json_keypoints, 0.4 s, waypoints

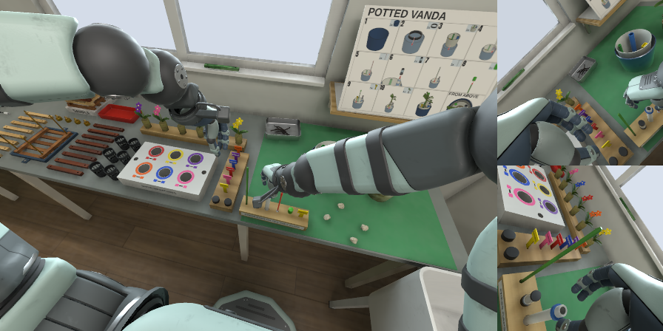R 440 38 953, 0 -1 -100, 86 50 -1, 34, tips 12 16 104, 20 63 105, 5 63 105, -8 34 55. L 411 162 1118, -20 -16 -97, -98 2 20, 14, tips 13 -26 104, 20 -52 106, 6 -53 105, -8 -34 56. Base. Head 15 51. Camera 128 21 1445, 60 16 -78, 25 -97 0
{"right": {"points": [439.7, 40.1, 1073.1, 416.5, 24.7, 953.3, 463.3, 52.1, 953.0], "thumb": [12.5, 16.0, 104.1], "index": [20.1, 62.9, 105.2], "middle": [5.4, 62.8, 105.3], "ring": [-8.3, 33.9, 55.1]}, "left": {"points": [435.9, 181.0, 1234.3, 394.7, 162.3, 1121.8, 428.0, 161.7, 1114.9], "thumb": [12.6, -25.6, 104.4], "index": [20.3, -52.1, 105.8], "middle": [5.5, -52.5, 105.1], "ring": [-8.1, -33.9, 55.5]}, "base": [0.0, 0.0, 0.000], "head": [0.255, 0.895]}

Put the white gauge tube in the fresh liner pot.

{"right": {"points": [435.0, 44.2, 1036.4, 412.3, 26.7, 916.7, 458.9, 54.2, 916.1], "thumb": [12.6, 15.7, 104.2], "index": [20.1, 62.9, 105.1], "middle": [5.4, 62.4, 105.3], "ring": [-8.3, 34.0, 55.1]}, "left": {"points": [434.9, 180.9, 1234.7, 393.9, 162.3, 1122.2, 427.1, 161.8, 1115.3], "thumb": [12.6, -25.8, 104.7], "middle": [5.5, -52.0, 105.4], "ring": [-8.1, -34.1, 54.8]}, "base": [-0.1, 0.0, 0.000]}
